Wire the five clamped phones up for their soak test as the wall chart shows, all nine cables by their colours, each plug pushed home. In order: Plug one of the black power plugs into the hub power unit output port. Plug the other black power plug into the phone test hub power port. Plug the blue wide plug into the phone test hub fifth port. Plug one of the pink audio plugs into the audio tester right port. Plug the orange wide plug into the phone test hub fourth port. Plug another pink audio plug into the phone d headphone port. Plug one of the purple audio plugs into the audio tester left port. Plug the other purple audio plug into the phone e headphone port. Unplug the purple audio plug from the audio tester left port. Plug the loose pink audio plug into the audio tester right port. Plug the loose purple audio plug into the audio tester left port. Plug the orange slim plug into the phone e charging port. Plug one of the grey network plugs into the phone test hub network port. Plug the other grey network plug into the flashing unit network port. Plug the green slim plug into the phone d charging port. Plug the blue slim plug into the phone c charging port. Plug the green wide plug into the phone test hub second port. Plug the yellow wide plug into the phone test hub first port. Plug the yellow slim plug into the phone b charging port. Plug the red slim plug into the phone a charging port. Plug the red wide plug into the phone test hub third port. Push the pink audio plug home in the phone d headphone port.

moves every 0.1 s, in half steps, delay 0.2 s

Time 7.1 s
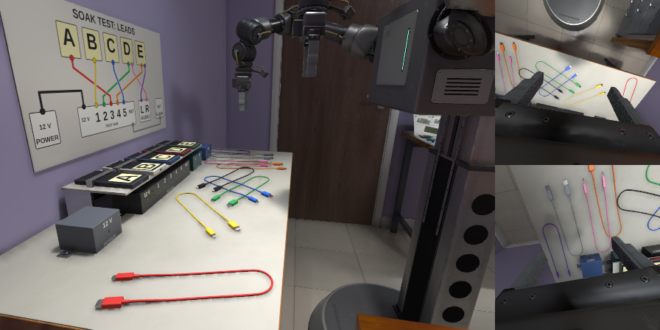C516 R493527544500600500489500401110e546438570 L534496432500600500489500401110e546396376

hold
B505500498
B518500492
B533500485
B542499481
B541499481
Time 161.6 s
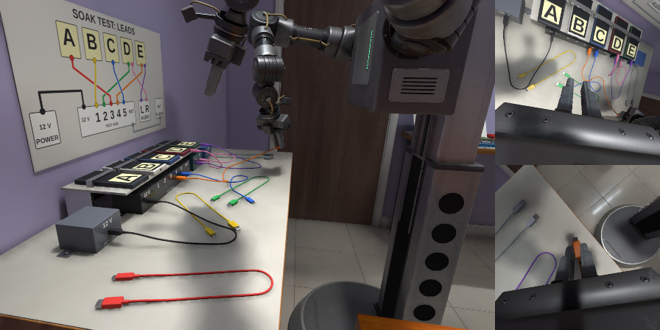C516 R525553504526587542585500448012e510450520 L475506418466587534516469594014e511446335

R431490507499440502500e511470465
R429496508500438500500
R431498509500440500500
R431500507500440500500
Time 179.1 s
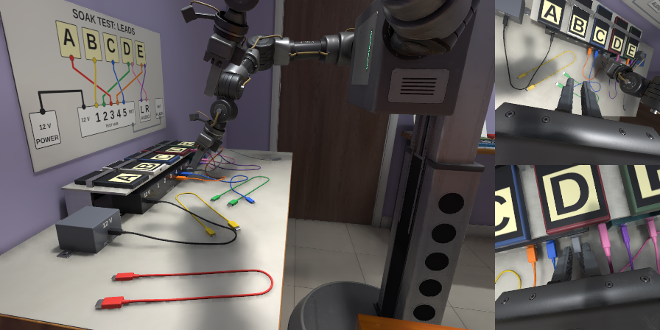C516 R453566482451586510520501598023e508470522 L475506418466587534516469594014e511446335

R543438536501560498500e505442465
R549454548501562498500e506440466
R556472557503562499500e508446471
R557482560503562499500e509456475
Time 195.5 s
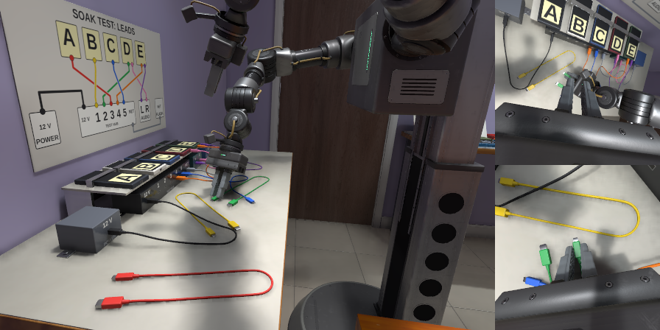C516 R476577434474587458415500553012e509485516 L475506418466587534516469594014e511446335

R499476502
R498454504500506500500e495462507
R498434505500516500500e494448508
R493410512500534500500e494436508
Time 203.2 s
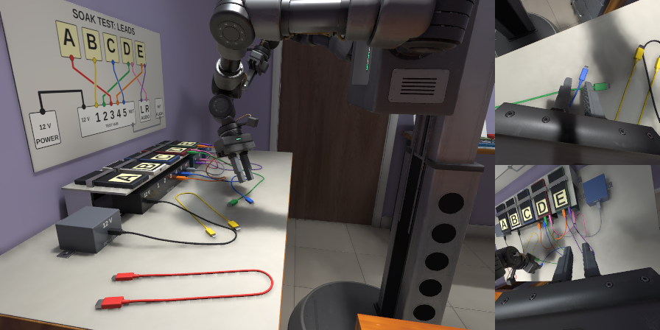C516 R494506533457588479516531594017e555443599 L497566438534586463427499432021e490466419

L504538471501522498500
L505540474500522500500
L507534479500516500500
L506526485
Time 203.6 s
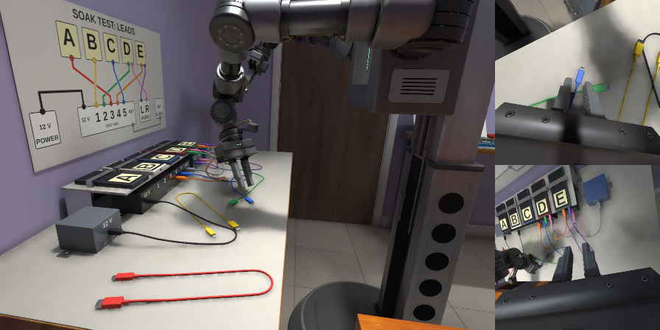C516 R494506533457588479516531594017e555443599 L498572433530587460419501441021e490470418

L507518490e498510499
L506514492e500504500
hold
L501504498
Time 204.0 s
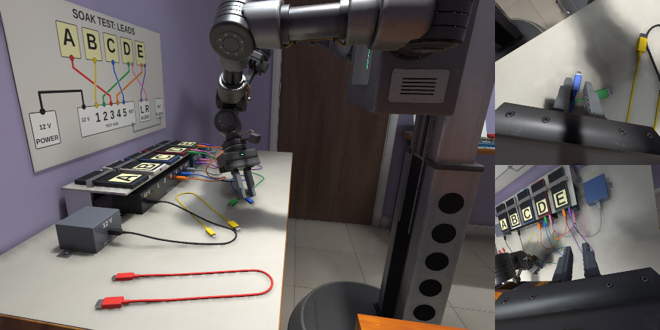C516 R494506533457588479516531594017e555443599 L499577431528587458416501445021e490472418

L500500500
hold
hold
L500500500500500500497
hold
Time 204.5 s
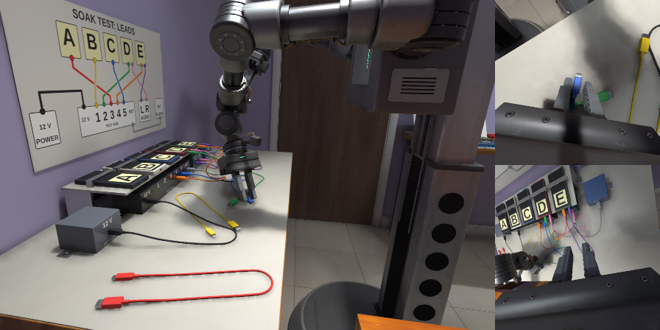C516 R494506533457588479516531594017e555443599 L499577430528587458416501445021e490472418

hold
L500500500500500500497
hold
L500500500500500500497
hold
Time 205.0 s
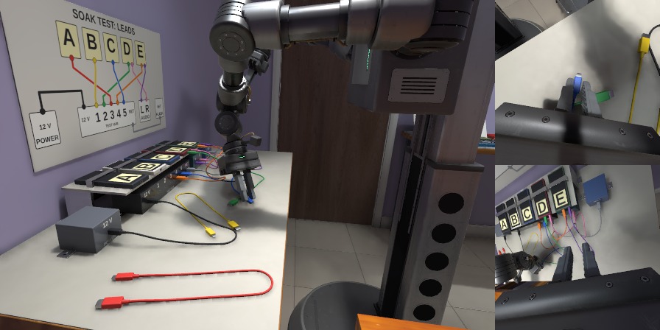C516 R494506533457588479516531594017e555443599 L499578430528587458416501445015e490472418

L500500500500500500497
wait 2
L501494498
L500484500
L498468499500504500500
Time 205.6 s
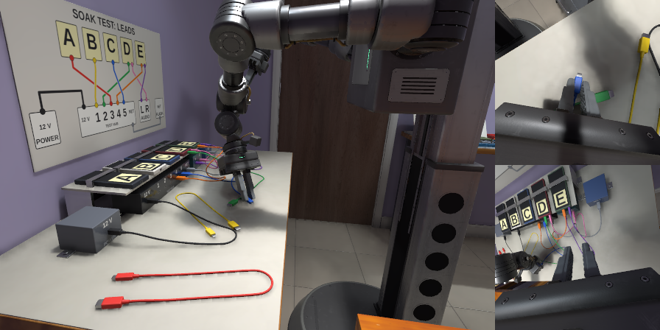C516 R494506533457588479516531594017e555443599 L499578430528587458416501445012e490472418

L497452501500512500500
L494440499500528500500
L491438500500544500500
L488438501500556500500
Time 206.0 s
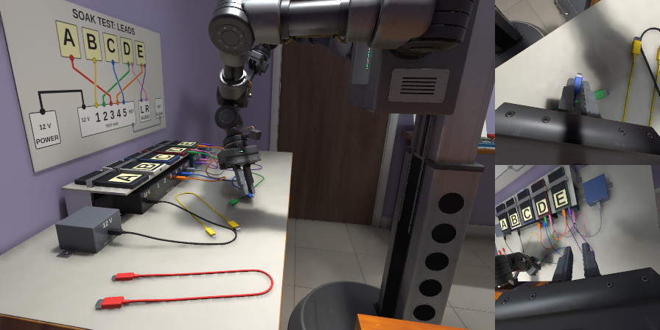C516 R494506533457588479516531594017e555443599 L499570430525587457413501450012e490465418

L483442503500560500500e521430536
L476448509500562500500e523438537
L465456515498562499500e523450537
L458464521498562499500e521460531
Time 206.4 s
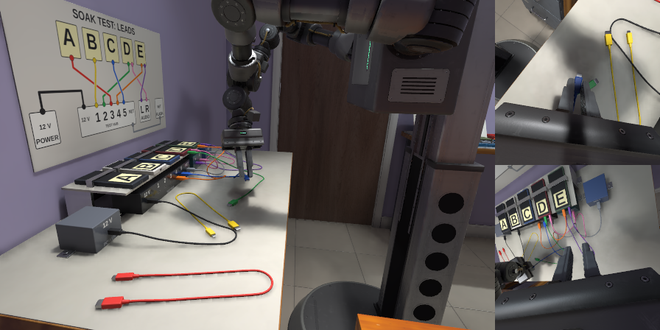C516 R494506533457588479516531594017e555443599 L496559431508587451401501486012e494452424

L452476525500560500500e521468531
L450486528500560500500
L449492530500560500500e508490512
L449496530501562503500e499500497
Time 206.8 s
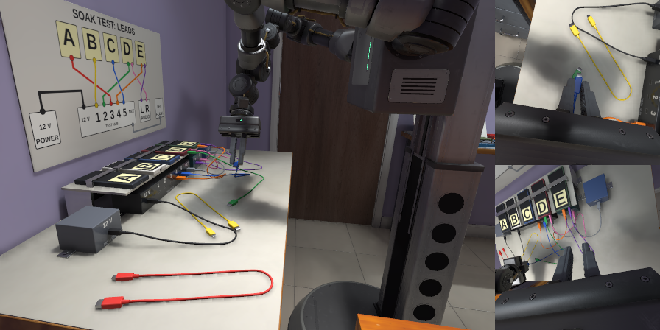C516 R494506533457588479516531594017e555443599 L487552435487587452404501528012e498445430

L448498529502562501500
L449500530500562500500e493502486
L449498532500560500500e488506477
L450500535502560501500e481516463
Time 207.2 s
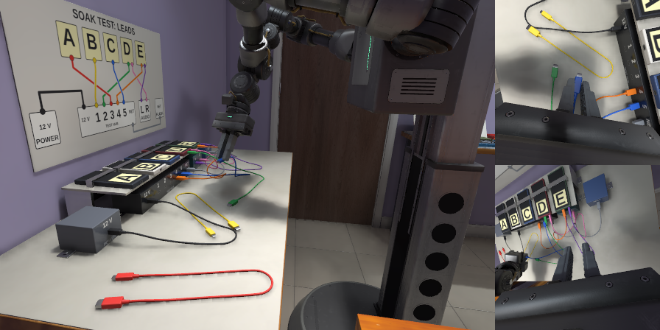C516 R494506533457588479516531594017e555443599 L477551441468587462424501565012e497444429

L450500535502562501500e480516456
L450502535502562501500e479518449
L449500536500562500500e478520442
L449504536500562500500e475532432
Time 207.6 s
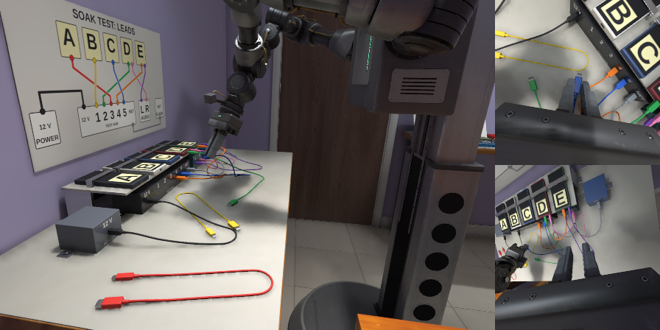C516 R494506533457588479516531594017e555443599 L467551448455587478458501591012e494447421

L448506538502562501500e479528434
L450512535502556501500e484526443
L457516529502546501500e487530450
L470524519500532500500e489540467
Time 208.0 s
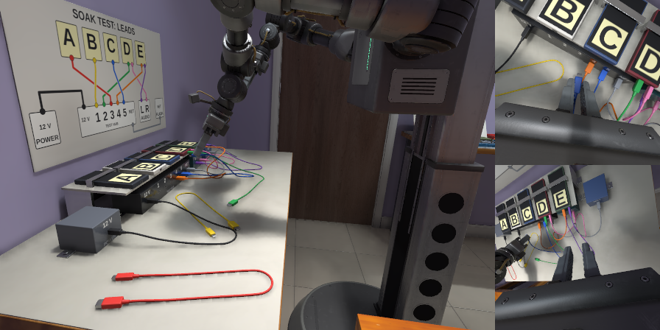C516 R494506533457588479516531594017e555443599 L457552456450587499498501600012e490453409

L480526511
L490520507
L497510501
L502504501502500501500
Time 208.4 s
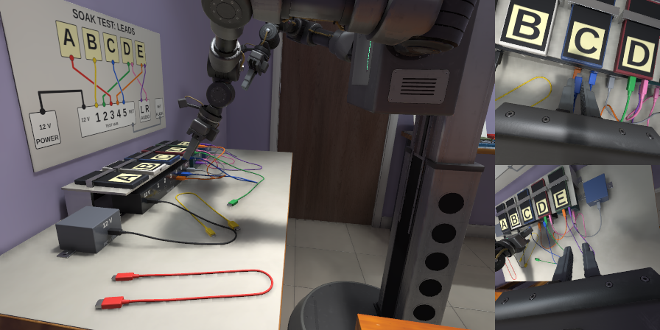C516 R494506533457588479516531594017e555443599 L451557459451587508517501599012e488459405

hold
hold
hold
L496498500500500500494
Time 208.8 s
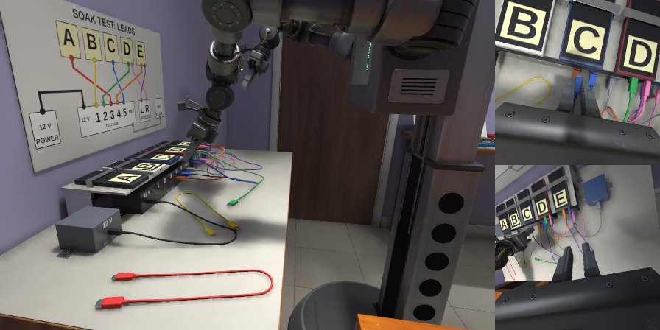C516 R494506533457588479516531594017e555443599 L451558459450586508517500599012e488459405

L489498500500502500494
L485498500500502500494
L485500500
L486500502
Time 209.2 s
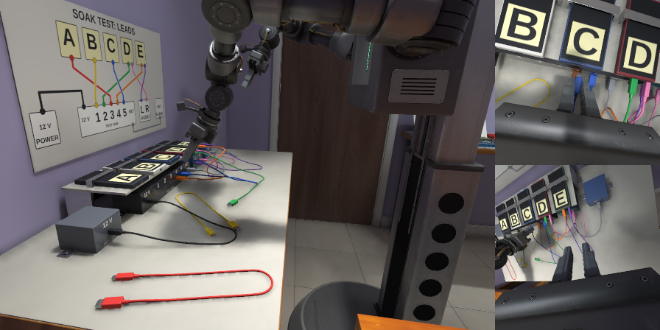C516 R494506533457588479516531594017e555443599 L449557459451586509518500598012e488459404

L485500504
L485498504
L481500503
L477500503
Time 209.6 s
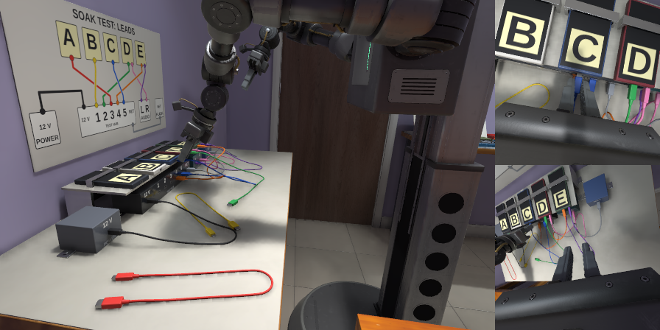C516 R494506533457588479516531594017e555443599 L447557460451587509518500598012e488460405

L474500504
hold
hold
hold
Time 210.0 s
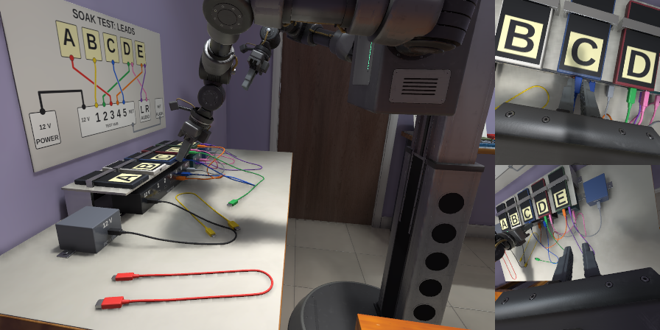C516 R494505532456587479516531594017e555443599 L446557460452587508518500598012e488461405

L489500500
L498500499501498503510
L500500500501500503506
hold
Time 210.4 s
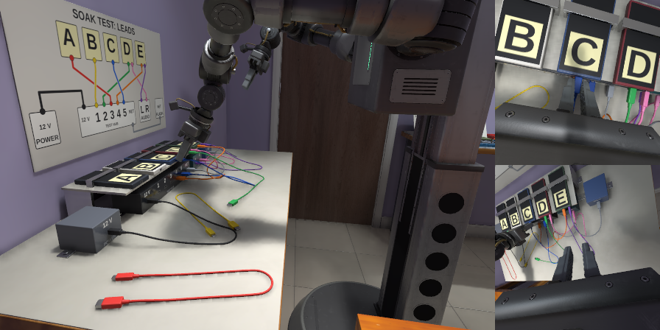C516 R494505533456587479516531594017e555443599 L446557460452587509518500598012e488460405

hold
R502502495500498500508 L503496499
R500516470502492501500 L508486497
R498534440504482502500 L514472498
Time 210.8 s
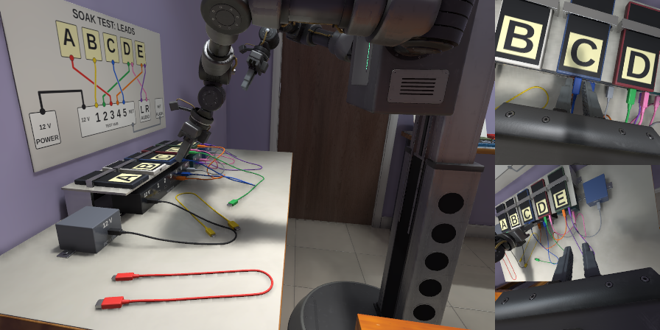C516 R494506533457588479516531594017e555443599 L445557460451587509518500598018e488460405

R499546414508474501500 L521452496
R500554402508468501500 L527434492503500497500e508440482
R502556396509466504500 L525412487506500496500e511428465
R502556396508464506500 L525400478510500493500e514426443
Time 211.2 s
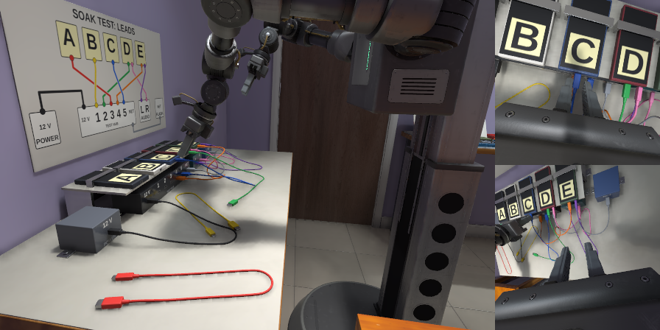C516 R493513520459588476503527596025e543445591 L449551460451587509518500598018e489453402

R501554398508464506500 L531406459512500492500
R500556397508462506500e431528424 L538418438515500491500
R500556395508462506500 L543432423516500489500
R502556396508462508500 L546438415516500489500
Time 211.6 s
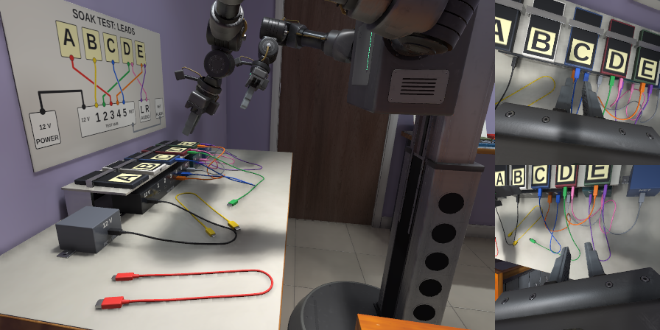C516 R494524500463588472478521595025e527450576 L455532454454588515518492598018e492440387

R501554398508462508500 L548440416516500489500
R501554400505462509500 L550440417516500489500
R501554400505462509500 L550440417516500489500
R501556398505462509500e466546415 L550442417515502491500e571486378
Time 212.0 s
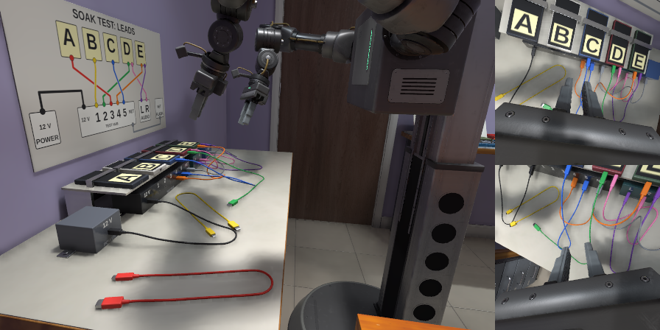C516 R493535479467588467452514587025e516459559 L464519438460588525517480597018e500434361

R501556398505462509500e469544412 L545446424512502492500
R501556398504462511500e474546416 L538454434
R501558400502464510500 L524472460504500495500
R497558403502466510500
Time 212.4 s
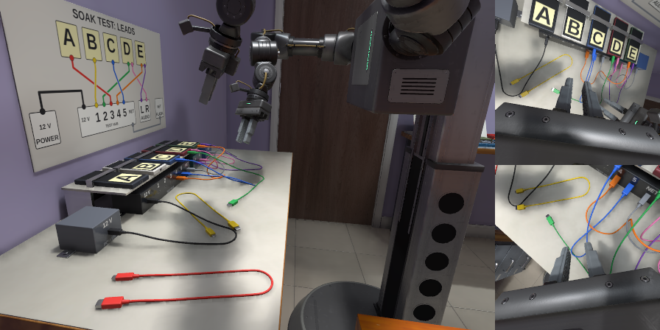C516 R494547458471588462431508572025e510469541 L473508422465587534516470594018e514432339

R493562412500468509500
R491564422501472507500
R491554446500482504500
R492540468500490504500
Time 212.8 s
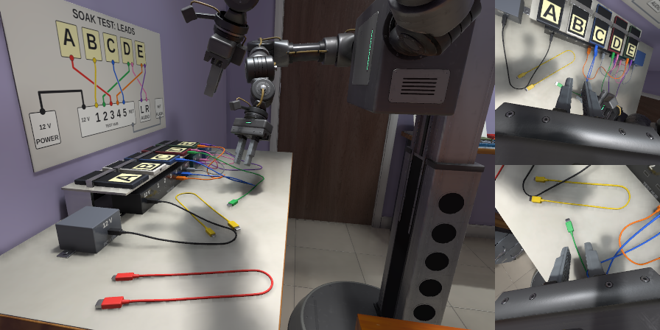C516 R493559439475587458415502553025e509479526 L475506419466587535516469594018e516432337

R495522487
hold
hold
hold
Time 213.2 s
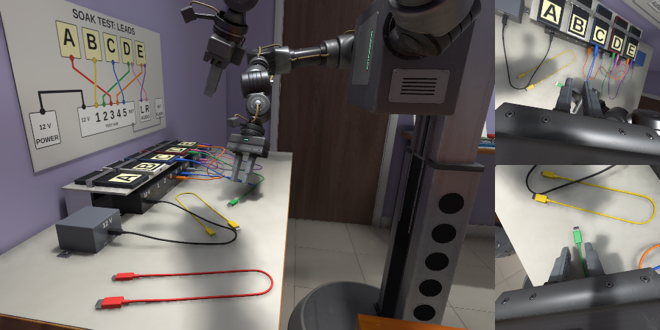C516 R492566433476587456412500548025e509484521 L475506418466588535516469594018e516432337

hold
R496512494500502500500
R491528485500504500500
R489538480500504500500
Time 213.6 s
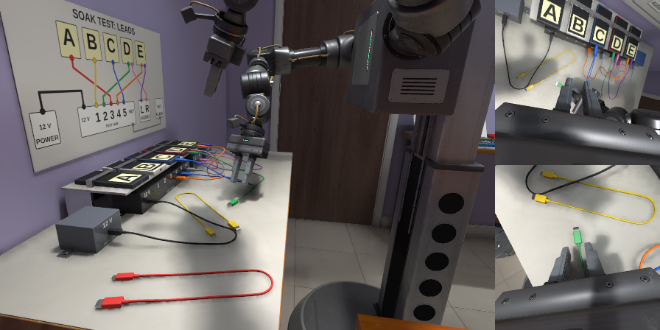C516 R491567432476587456412500548025e509484521 L475506419466588535516469594018e516432337

R487538479500504500500
R490532483
R493524486
R495518491
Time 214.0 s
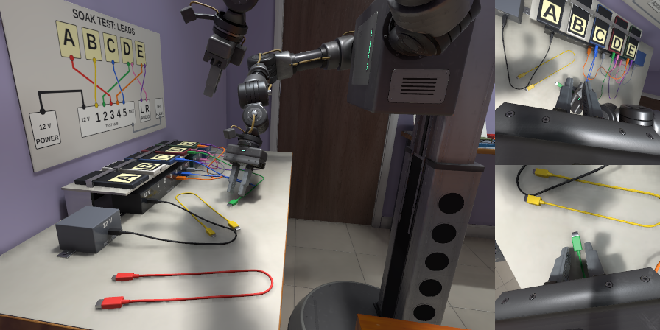C516 R489574428475587457414500550025e510490516 L475506418466588535516469594018e516432337

R496514494
R497508497
hold
hold
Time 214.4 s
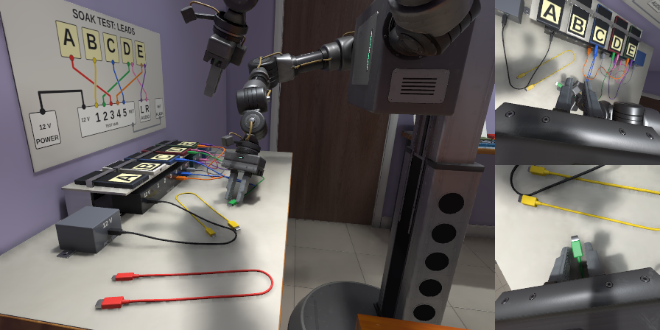C516 R488577427475587457414500550025e511492514 L475506419466588535516469594018e516432337

hold
R502500501500500500475
hold
R500500500
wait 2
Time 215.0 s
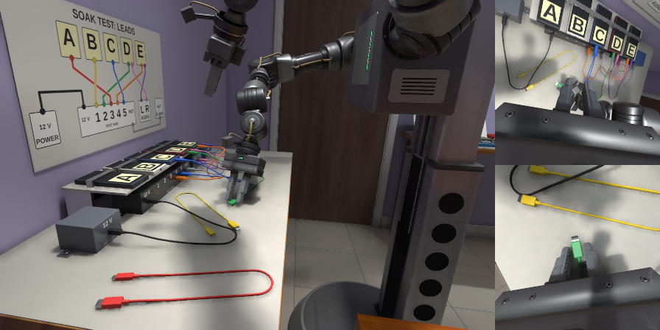C516 R488577427475587457414500550015e511492514 L475506419466588535516469594018e516432337

hold
R500494500
R500482500
R500464500500504500500
R499446502500510500500
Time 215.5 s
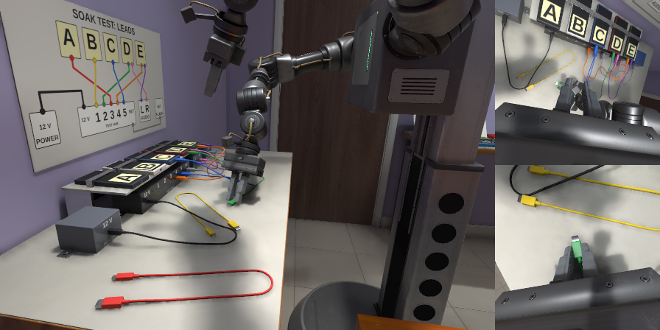C516 R488577427475587457414500550015e511491514 L475506419466588535516469594018e516432337

R498424504500524500500
R495402507500540500500e490432487
R491398525500554500500
R487410553500562500500
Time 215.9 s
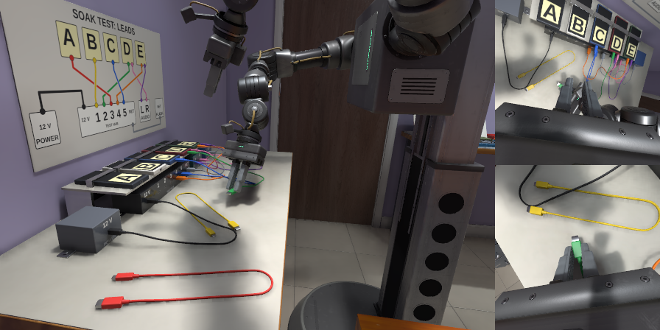C516 R488565427470587460420500560015e509482514 L475506419466588535516469594018e516432337

R485438583500562500500
R481466601500562500500e498462523
R481488607501562498500e499450517
R482498610503564499500e502432505 L500500500
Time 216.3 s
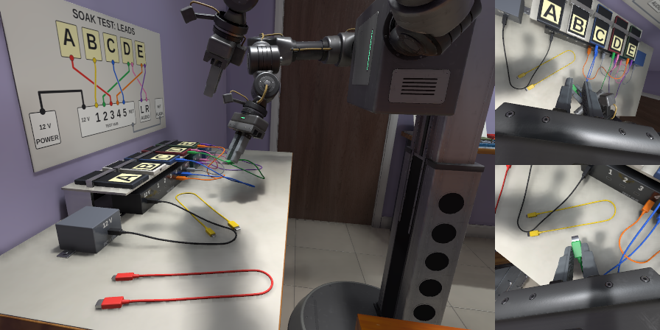C516 R486549439457586474450501587015e508472516 L475506418466587535516469594018e515432337

R484502611503564499500e505420498
R484498611502562501500e509418491
R485500614503562499500e507444503
R486500616501564498500e507456510
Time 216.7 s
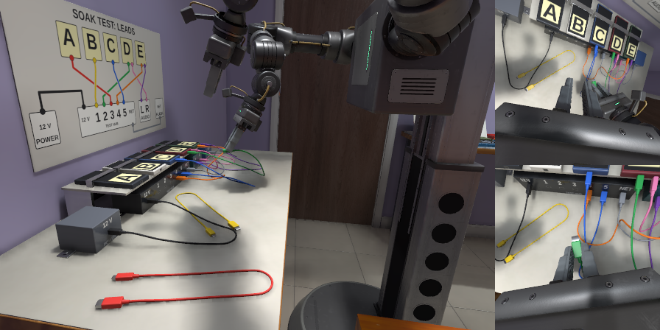C516 R482548461450586495491501600015e509457517 L475506418466588535516469594018e516432337

R488502617501562498500e505468518
R487500619502562501500e506464520
R488500615502558501500e505476528
R488498606500552500500e503488538
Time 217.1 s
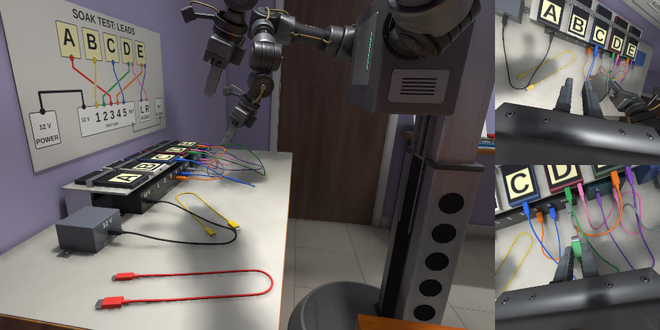C516 R479548484453587516533500595015e510450520 L475506419466588535516469594018e516432337

R492500577500536500500
R497500540500518500500
hold
hold
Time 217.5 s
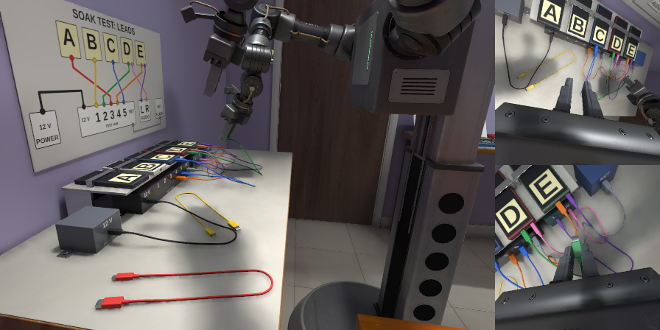C516 R477548502460587530560500580015e510449526 L475506419466588535516469594018e516432337

hold
hold
hold
B500500503
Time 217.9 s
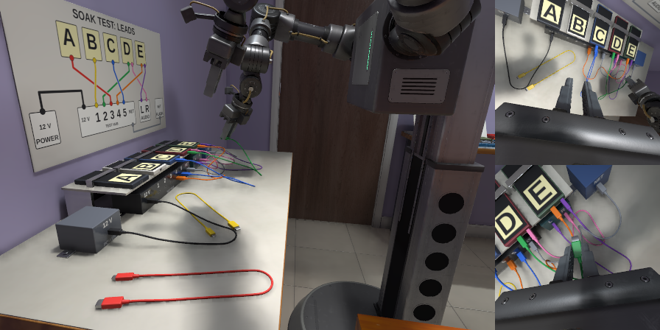C516 R477548502460587530561500579015e510449526 L475506418466587535516469594018e516432337

B500500514
B500500530
B500500545
R501498494 L501500494 B500500556
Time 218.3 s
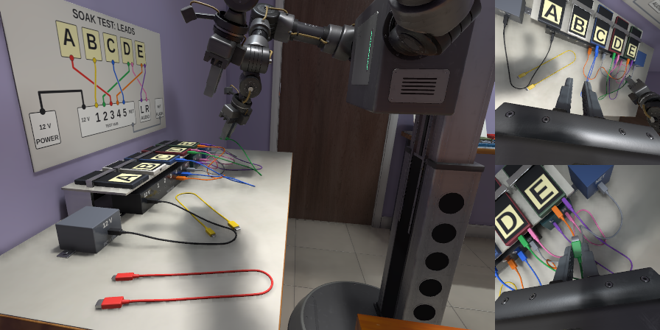C516 R476548499459587529559500581015e508449522 L476506415465588534513469594018e521432333

L502500495 B500500565
B500500570
R500500500 L503498499 B500500572
R500500500 B500500570
